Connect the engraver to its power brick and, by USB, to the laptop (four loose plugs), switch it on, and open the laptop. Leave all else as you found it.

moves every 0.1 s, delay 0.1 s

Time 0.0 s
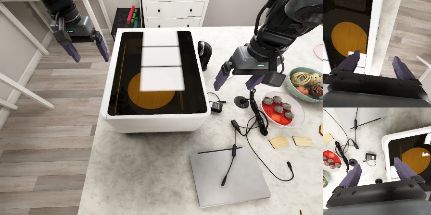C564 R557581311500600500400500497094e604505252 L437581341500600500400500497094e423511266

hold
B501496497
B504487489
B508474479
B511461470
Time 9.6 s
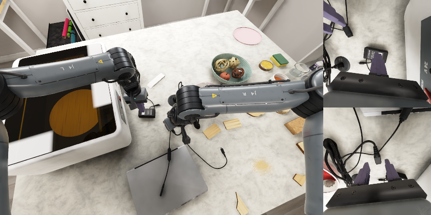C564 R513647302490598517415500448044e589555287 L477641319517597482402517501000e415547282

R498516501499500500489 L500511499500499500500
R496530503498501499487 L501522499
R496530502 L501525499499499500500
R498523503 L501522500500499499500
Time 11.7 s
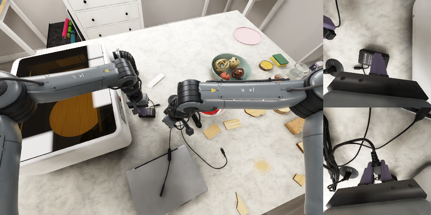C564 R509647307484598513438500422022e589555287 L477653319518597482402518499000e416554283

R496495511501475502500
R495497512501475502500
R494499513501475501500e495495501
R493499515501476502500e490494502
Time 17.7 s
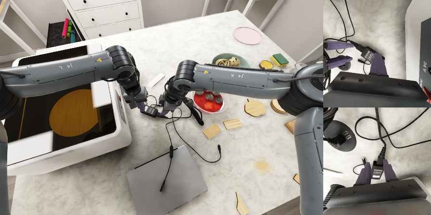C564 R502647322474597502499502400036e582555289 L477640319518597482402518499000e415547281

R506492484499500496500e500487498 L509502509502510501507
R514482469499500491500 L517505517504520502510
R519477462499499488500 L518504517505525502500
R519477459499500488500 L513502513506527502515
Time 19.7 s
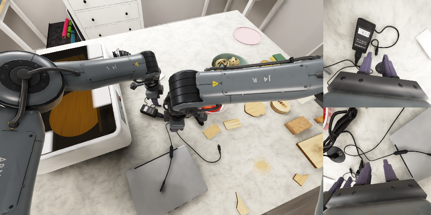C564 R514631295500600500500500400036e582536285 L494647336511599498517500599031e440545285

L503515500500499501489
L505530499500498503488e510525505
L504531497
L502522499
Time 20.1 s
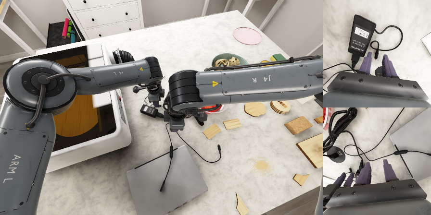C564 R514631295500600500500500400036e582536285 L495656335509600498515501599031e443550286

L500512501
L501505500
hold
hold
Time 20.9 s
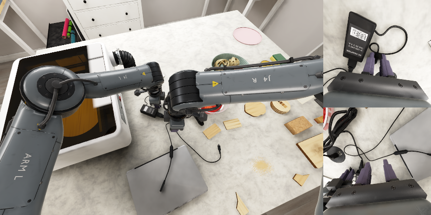C564 R514632295500600500500500400036e582537285 L495660336509600498515500599019e444555287

hold
L500501500500500500494
L500501500500500500495
L500501500500500500495
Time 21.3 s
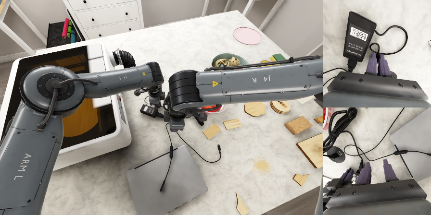C564 R514632295500600500500500400036e582537285 L495660336509600498515500599010e444555287

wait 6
L500501500500500500510
L500501500500500500505
hold
hold
hold
hold
hold
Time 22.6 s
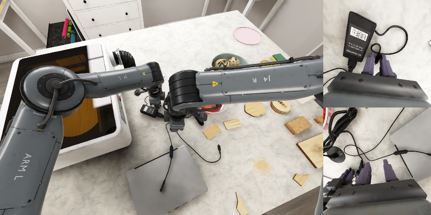C564 R514632295500600500500500400036e582537285 L495660336509600498515500599016e444555287

hold
L501501499501500503500
L502502499502500507500e516505499
L502503499501500507492
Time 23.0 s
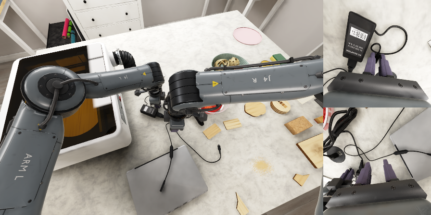C564 R514631295500600500500500400036e582537285 L495660336507600499515500599016e445555287

L502502499500500503492
L501502499500500501492
hold
hold
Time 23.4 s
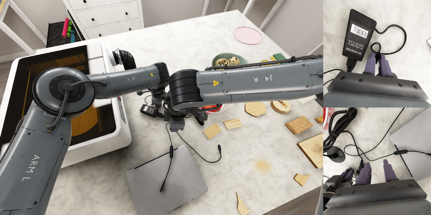C564 R514631295500600500500500400036e582536284 L496660336500600501514499599015e450555286

L500502499499500499495
L500502498499500499495
L500502498500500500495
hold
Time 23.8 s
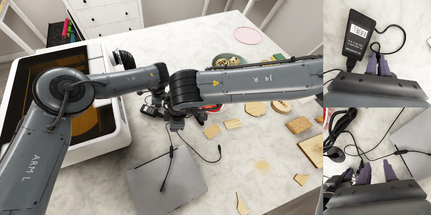C564 R514631295500600500500500400036e582536284 L496660336501600501514499599011e449555286

hold
hold
hold
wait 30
L500488498
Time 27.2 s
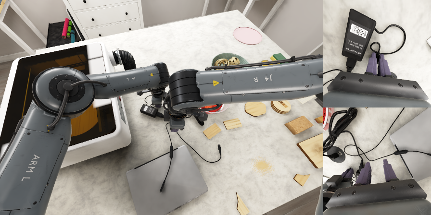C564 R514631295500600500500500400036e582536284 L496660336500600501514499599010e449555286

L498474497499501500500
L491464497499504500500
L485463493499508500500
L483466490500513499500
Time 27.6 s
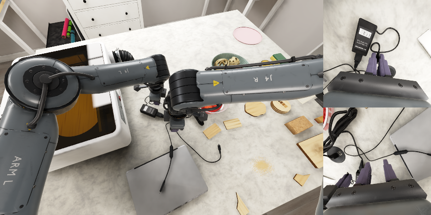C564 R514631295500600500500500400036e582536284 L493648334500600500519500598010e446548286

L483472490500517499500
L485480492499520500500
L488488493499523500500
L490492493499524499500
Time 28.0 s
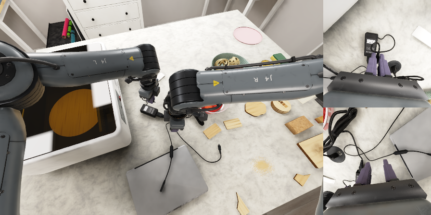C564 R514631295500600500500500400036e582536284 L486637330501600500545500589010e436537283

L490492494500524499500
L490492494500524499500
L490492494499524500500e489493497
L489492495499524500500
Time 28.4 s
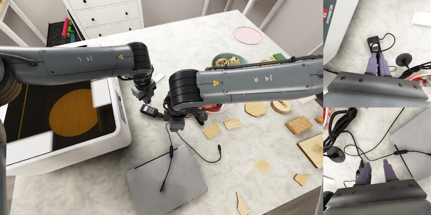C564 R514631295500600500500500400036e582536284 L482634327502600499575499566010e432532280

L490492495499524500500
L491492494500524499500e490495496
L491493494500524499500e488497496
L491493496499524500500
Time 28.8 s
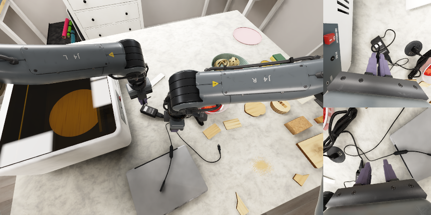C564 R514631295500600500500500400036e582536285 L478631325503600497594499534010e427529278

L492493496499524500500e495494496
L493493495499524500500e492498498
L493493496500524500500e494496497
L493494497500524500500e498491495
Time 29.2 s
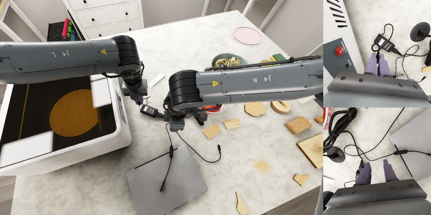C564 R514631295500600500500500400036e582537285 L474628323501600496600499498010e424528277

L493494496499524500500e497494496
L494495496499524500500e495498498
L495495497499524500500
L495494498499524500500
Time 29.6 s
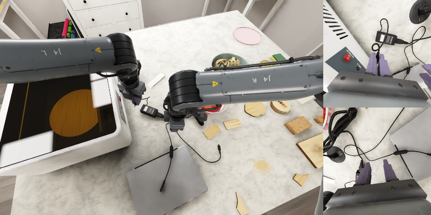C564 R514632295500600500500500400036e582537285 L471625321500600495592498461010e423525275

L495495497500524500500e496499498
L495495497500524500500
L495495497499524500500
L495494498499524500500e497497498
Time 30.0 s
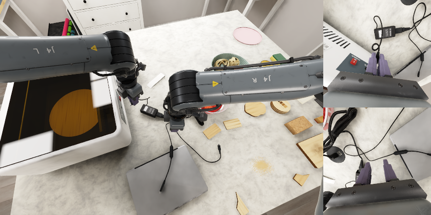C564 R514631295500600499500499400036e582536285 L469623320498600495572498430010e422524274

L495495498500524500500e495499498
L495495498500524500500
L496495498500523500500
L497497498500514500500
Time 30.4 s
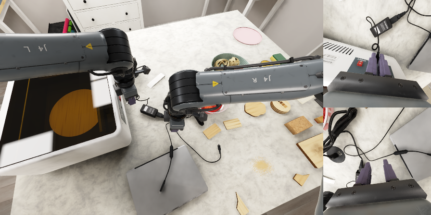C564 R514631295500600500500500400036e582536285 L467620319496600495541498409010e421521273

hold
hold
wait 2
L494511497500501501500e493511505
L488520493500502502500e489517507
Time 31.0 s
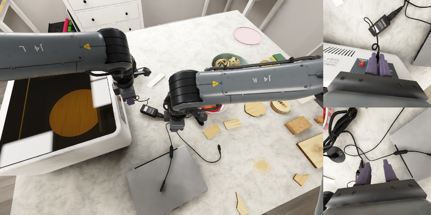C564 R514631295500600500500500400036e582536285 L466620319495600496534498406010e421520272

L490515494
L494504498500501501500
L494500499
L493500498
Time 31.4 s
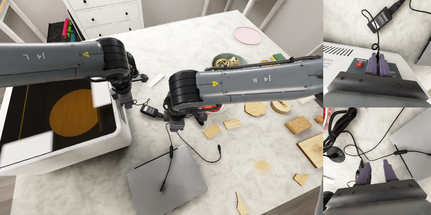C564 R514631295500600500500500400036e582536285 L462625317493600496532498405010e417524273

L493500497
L494500498
L495500498
L495500498
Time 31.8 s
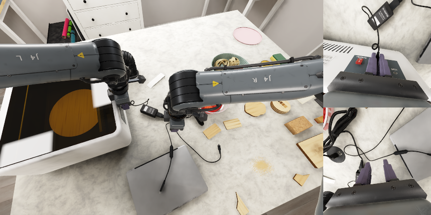C564 R514631295500600500500500400036e582536285 L460626316493600496532498405010e414524272

hold
hold
L499501500
L501501500
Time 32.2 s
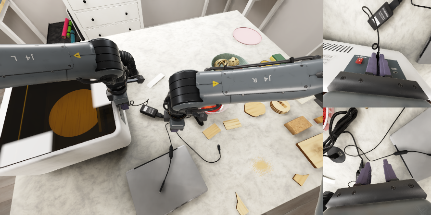C564 R514631295500600500500500400036e582536285 L459625315494600496532498405010e413524272

L501501501
hold
L501501500
hold
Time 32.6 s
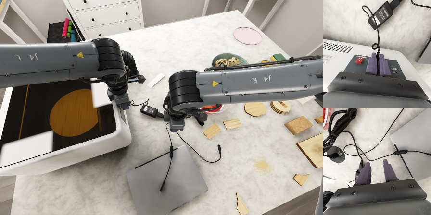C564 R514631295500600500500500400036e582536285 L460625316493600496532498405010e414524272

L500500500
hold
hold
hold
L500500500500500500514
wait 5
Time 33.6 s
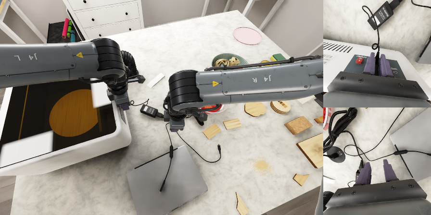C564 R514631295500600500500500400036e582536285 L459625316493600496532498405024e414524272

L501499500
L503490501
L505477503
L507465504
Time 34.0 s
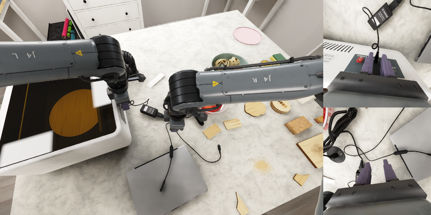C564 R514631295500600500500500400036e582536285 L460622316493600496532498405024e415523272

L510458504
L508454503
L503453501
L500468500
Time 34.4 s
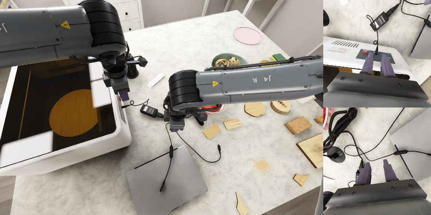C564 R514631295500600500500500400036e582536285 L464603317493600496532498405024e418515267

L500488500
hold
hold
hold
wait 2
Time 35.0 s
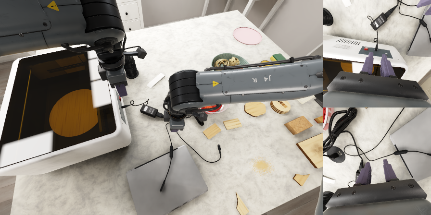C564 R514631295500600500500500400036e582536285 L464597317493600496532498405024e420511265

L500501500
hold
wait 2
B495503500
B485509500
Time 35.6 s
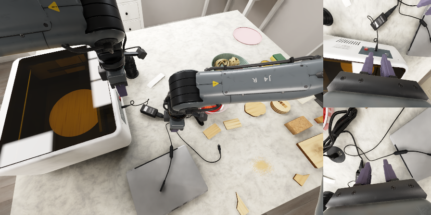C564 R514631295500600500500500400036e582536285 L464598317493600496532498405024e420511265

B473516500
B463522499
B455526499
B450529499
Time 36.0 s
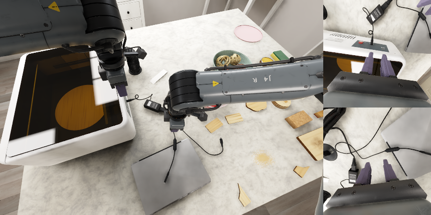C564 R514631295500600500500500400036e581536282 L464598317493600496532498405024e418512262

B449531499
B450530499
B455527499
B462522499
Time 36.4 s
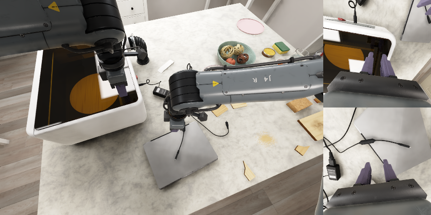C564 R514631295500600500500500400036e582536285 L463598317493600496532498405024e420511265

B472516500
B484509500
hold
hold
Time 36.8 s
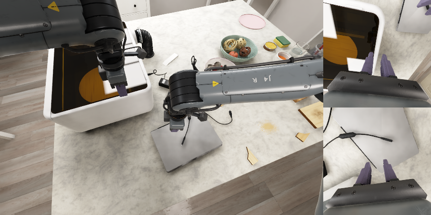C564 R514631295500600499500499400036e582536285 L463598317493600496532498405024e420511265

hold
hold
hold
hold
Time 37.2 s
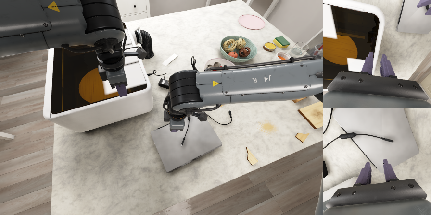C564 R514631295500600500500500400036e582536285 L464598317493600496532498405024e420511265

R504503498500490505500
R508507497499479509497
R511509496498475510500
R510508495497476511500
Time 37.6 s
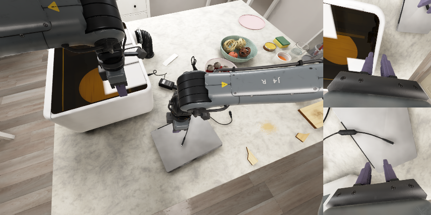C564 R516633295494600498516499401036e589538283 L464598317493600496532498405024e420511265

R510507495496476511500
R511507494496476510496e523507491
R511508494495476509500
R511507494494475509500
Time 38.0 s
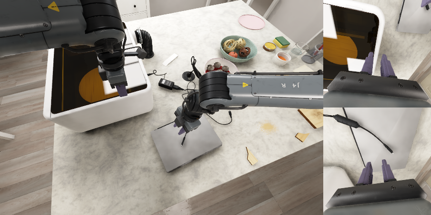C564 R520636292480597488551500414029e601543280 L464598317493600496532498405024e420511265

R511507494493476508500
R512507493492476507500
R513507493491476506500
R513506494492477506500
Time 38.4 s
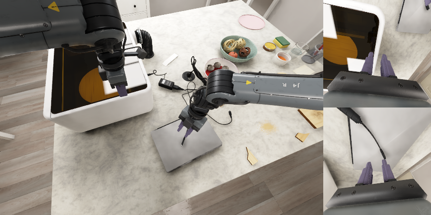C564 R526640290477592469579500439029e604546279 L464598317493600496532498405024e420511265

R507504496495486504500
hold
R500500500
hold
